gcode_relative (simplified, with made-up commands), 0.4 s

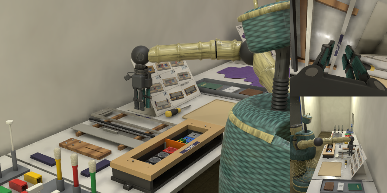R 851 -112 81, -1 -1 -100, 26 -96 0, 34. Base. Camera -621 964 698, 77 -57 -30, -60 -80 -2

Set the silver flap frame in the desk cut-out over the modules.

G91 G1 X0.1 Y-0.1 Z-38.6
